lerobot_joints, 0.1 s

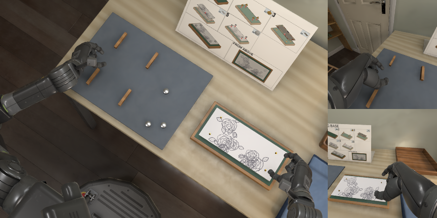R joints 67 79 -61 98 95 -45 37, 525 -365 186, 11 56 -82, 98 -19 1, 36, tips 15 12 124, 14 82 126, 6 43 74, -10 40 66, -21 39 60. L joints 21 51 -19 116 23 -71 93, 521 319 74, 41 -38 -83, -68 -74 0, 16, tips 15 -25 125, 15 -68 126, 6 -44 74, -10 -40 66, -22 -39 60. Torso joints 268. Base. Camera 165 -166 1498, 22 14 -97, 57 -82 1
{"right_j1.pos": 66.9, "right_j2.pos": 78.7, "right_j3.pos": -60.8, "right_j4.pos": 98.1, "right_j5.pos": 94.5, "right_j6.pos": -44.8, "right_j7.pos": 37.0, "right_grip.pos": 38, "right_thumb_x.pos": 15.1, "right_thumb_y.pos": 11.6, "right_thumb_z.pos": 124.3, "right_index_x.pos": 14.4, "right_index_y.pos": 82.4, "right_index_z.pos": 125.9, "right_middle_x.pos": 6.3, "right_middle_y.pos": 43.3, "right_middle_z.pos": 74.3, "right_ring_x.pos": -9.6, "right_ring_y.pos": 40.4, "right_ring_z.pos": 65.8, "right_little_x.pos": -21.2, "right_little_y.pos": 38.6, "right_little_z.pos": 59.6, "left_j1.pos": 20.5, "left_j2.pos": 50.8, "left_j3.pos": -19.3, "left_j4.pos": 116.1, "left_j5.pos": 22.9, "left_j6.pos": -71.5, "left_j7.pos": 93.3, "left_grip.pos": 17, "left_thumb_x.pos": 14.7, "left_thumb_y.pos": -24.7, "left_thumb_z.pos": 124.5, "left_index_x.pos": 15.1, "left_index_y.pos": -68.3, "left_index_z.pos": 125.8, "left_middle_x.pos": 6.4, "left_middle_y.pos": -43.6, "left_middle_z.pos": 73.8, "left_ring_x.pos": -9.9, "left_ring_y.pos": -40.3, "left_ring_z.pos": 65.7, "left_little_x.pos": -21.7, "left_little_y.pos": -39.4, "left_little_z.pos": 59.6, "t1.pos": 268.2, "forward.pos": 0.0, "left.pos": 0.0, "turn_left.pos": 0.0}

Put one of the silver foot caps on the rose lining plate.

{"right_j1.pos": 67.1, "right_j2.pos": 80.2, "right_j3.pos": -61.3, "right_j4.pos": 102.7, "right_j5.pos": 89.7, "right_j6.pos": -44.2, "right_j7.pos": 44.7, "right_grip.pos": 38, "right_thumb_x.pos": 15.0, "right_thumb_y.pos": 10.9, "right_thumb_z.pos": 124.7, "right_index_x.pos": 14.4, "right_index_y.pos": 82.4, "right_index_z.pos": 125.9, "right_middle_x.pos": 6.3, "right_middle_y.pos": 43.3, "right_middle_z.pos": 74.4, "right_ring_x.pos": -9.7, "right_ring_y.pos": 39.8, "right_ring_z.pos": 65.6, "right_little_x.pos": -20.9, "right_little_y.pos": 38.6, "right_little_z.pos": 59.6, "left_j1.pos": 15.5, "left_j2.pos": 53.4, "left_j3.pos": -15.3, "left_j4.pos": 113.0, "left_j5.pos": 21.5, "left_j6.pos": -68.5, "left_j7.pos": 96.7, "left_grip.pos": 17, "left_thumb_x.pos": 14.6, "left_thumb_y.pos": -24.8, "left_thumb_z.pos": 124.9, "left_index_x.pos": 14.9, "left_index_y.pos": -68.3, "left_index_z.pos": 125.8, "left_middle_x.pos": 6.3, "left_middle_y.pos": -43.7, "left_middle_z.pos": 74.0, "left_ring_x.pos": -9.9, "left_ring_y.pos": -39.6, "left_ring_z.pos": 65.7, "left_little_x.pos": -21.5, "left_little_y.pos": -39.4, "left_little_z.pos": 59.7, "t1.pos": 268.6, "forward.pos": 0.0, "left.pos": 0.1, "turn_left.pos": 0.0}
